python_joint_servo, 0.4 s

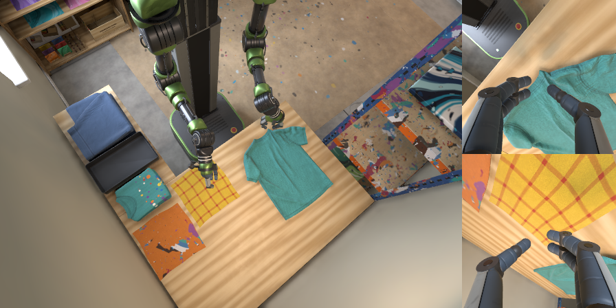R joints 5 -16 116 -31 -45 -127, 497 -291 122, 43 -1 -91, -69 65 -33, 26, tips 0 -22 145, 12 21 147, -12 21 147. L joints -28 -10 111 -38 -86 -111, 411 121 75, 0 0 -100, 73 69 0, 25, tips 0 22 146, 12 -20 147, -12 -21 147. Torso joints 705. Base. Camera 709 -445 1399, -20 22 -95, 57 82 7
right.servo_j([0.081, -0.286, 2.030, -0.534, -0.789, -2.222])
right.gripper.move(0.026)
right.move_thumb(0.000, -0.022, 0.145)
right.move_index(0.012, 0.021, 0.147)
right.move_middle(-0.012, 0.021, 0.147)
left.servo_j([-0.488, -0.177, 1.930, -0.657, -1.504, -1.932])
left.gripper.move(0.025)
left.move_thumb(0.000, 0.022, 0.146)
left.move_index(0.012, -0.020, 0.147)
left.move_middle(-0.012, -0.021, 0.147)
torso.move(0.705)
base.move(0.000, 0.000, 0.000)

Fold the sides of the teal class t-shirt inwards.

right.servo_j([0.080, -0.287, 2.032, -0.534, -0.789, -2.221])
left.servo_j([-0.437, -0.096, 1.991, -0.631, -1.575, -2.073])
left.gripper.move(0.026)
left.move_index(0.012, -0.021, 0.147)
